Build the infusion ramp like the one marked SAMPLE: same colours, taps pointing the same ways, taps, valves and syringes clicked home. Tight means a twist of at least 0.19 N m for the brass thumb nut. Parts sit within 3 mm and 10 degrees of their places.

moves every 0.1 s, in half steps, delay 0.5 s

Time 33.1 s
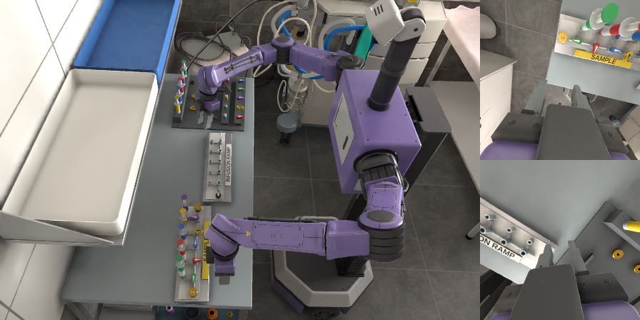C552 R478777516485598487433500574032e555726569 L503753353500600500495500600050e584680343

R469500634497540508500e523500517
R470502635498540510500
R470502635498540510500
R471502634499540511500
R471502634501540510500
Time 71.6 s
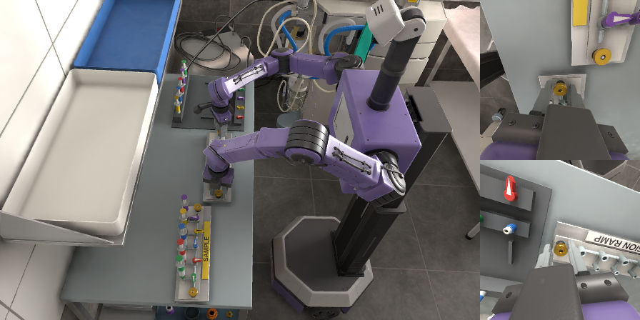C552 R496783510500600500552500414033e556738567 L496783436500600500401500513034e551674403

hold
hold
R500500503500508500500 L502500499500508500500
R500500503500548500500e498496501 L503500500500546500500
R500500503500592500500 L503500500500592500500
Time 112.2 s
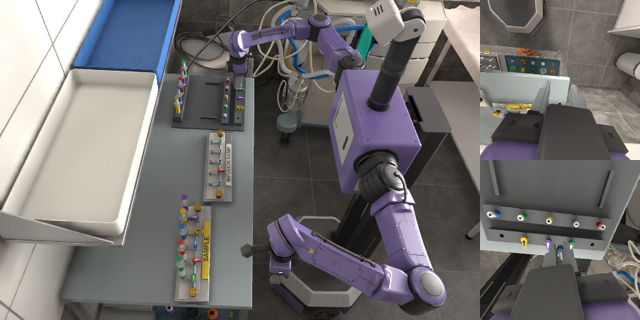C552 R511773567500600500470500595014e590716594 L538754353500600500488500401039e616719328

R480498387498456501500e428504454
R482498385500456500500e430510450
R482500385500456500500e430510444
R482500385500456500500e429506437
R482500385500454500500e434506433 Le500498500
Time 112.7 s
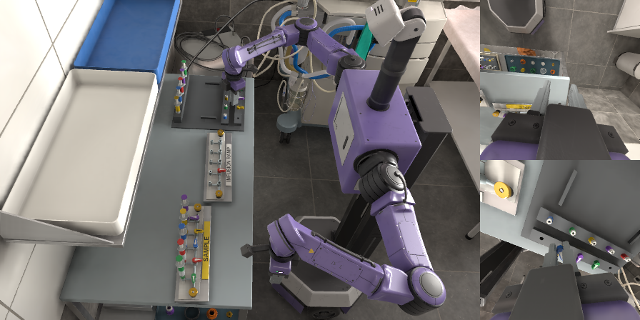C552 R507773541500600500439500579014e576717588 L538754353500600500488500401039e616719328

R482500385498454501500e437508428
R482498385498454501500e443506425
R483502387498456501500e446508420
R482498388500456500500e448512410
R482500388500456500500
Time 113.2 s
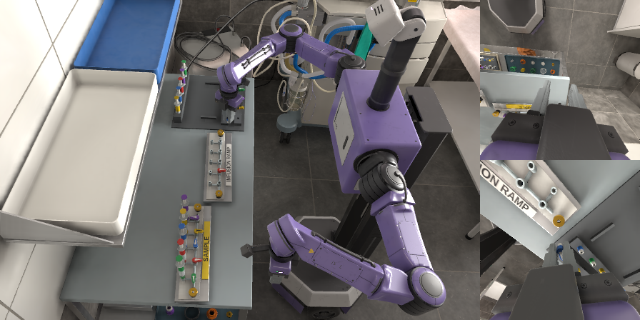C552 R503773515500600500416500554014e560718576 L538754353500600500488500401039e616719328

R481504394498458501500
R488520420498468501500
R492530451498482501500
R496528480498492501500e496524480
hold
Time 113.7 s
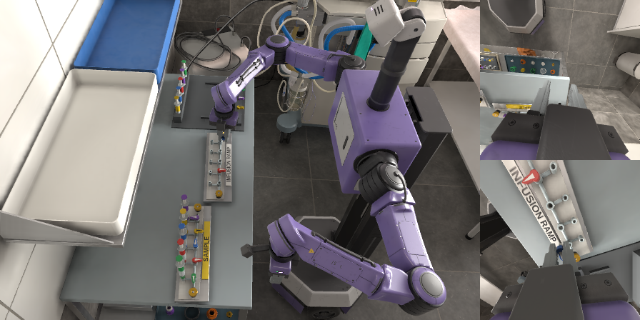C552 R499773489500600500402500521014e547720558 L538754353500600500488500401039e616719328

hold
hold
hold
R500502500500502500500
R500506500500504500500
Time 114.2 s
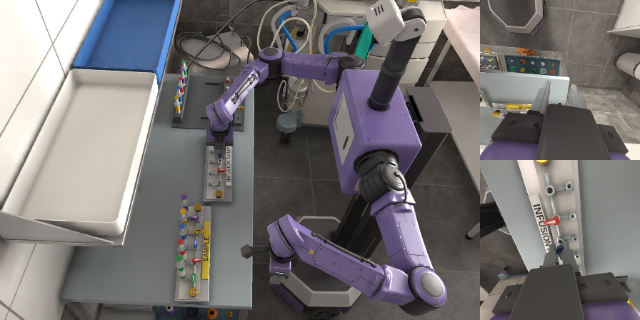C552 R496777473500600500400500499014e541723544 L538754352500600500488500401039e616719328

R500510500
R500514500500502500493
R500520500500500500493
R500524500501500502493
R500518500
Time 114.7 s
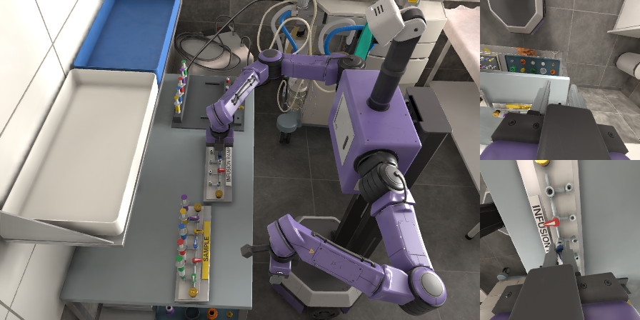C552 R496777473500600500400500499014e541724544 L538754352500600500488500401039e616719328

R501508502500500500500
hold
R500502500
hold
hold
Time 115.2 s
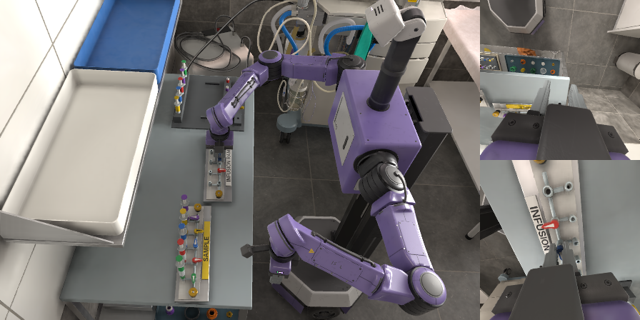C552 R496781473500600500400500500013e541725544 L538754352500600500488500401039e616719328

hold
R500518500
R500532500
R500534500
hold
R500534500
hold
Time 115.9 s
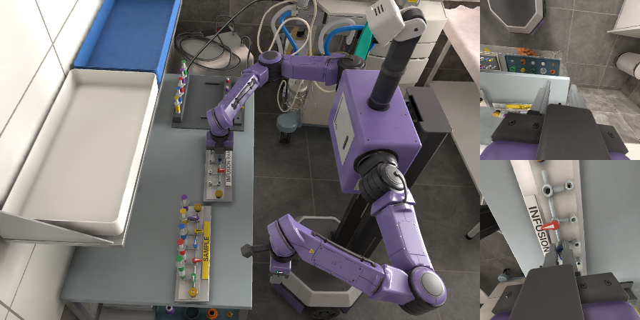C552 R496782473500600500400500500013e541726543 L538754352500600500488500401039e616719328

hold
R500530500
R500516500e502514499
R500500500
R500498500
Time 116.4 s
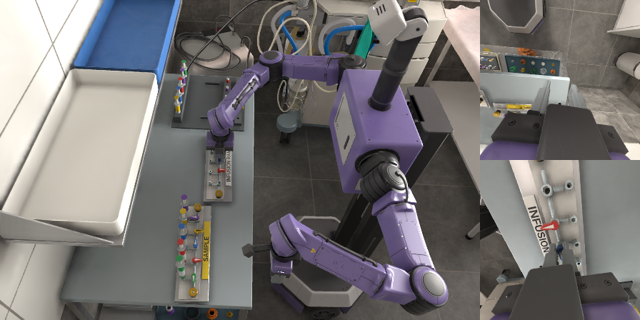C552 R496782473498600500400498500013e541726543 L539753353499600500488500401039e616719328

R500496500
hold
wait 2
R502496499500500500510
R502496499500500500509
hold
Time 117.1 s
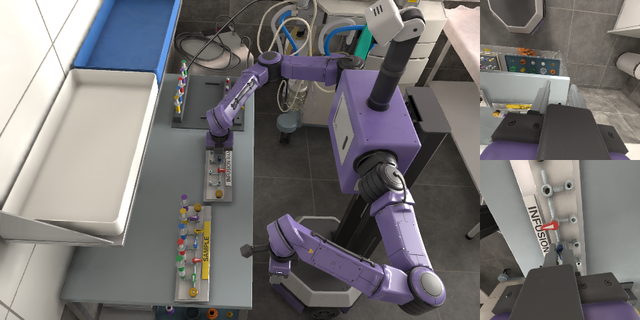C552 R496782473500600500400500500013e541726544 L538754353500600500488500401039e616719328

hold
R500498503
R501474504
R502452511500498500506
R506450534500486500500e509478535
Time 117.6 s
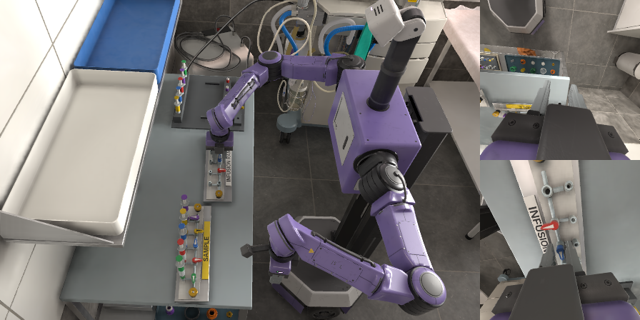C552 R496781473500600500400500500022e541726544 L538753352500600500488500401039e616719328

R512468562500472500500e519496555
R516488587500462500500e531508574
R518496599500458500500e539512580
R519502606502456499500e546512582
R520502605502456499500e549514577
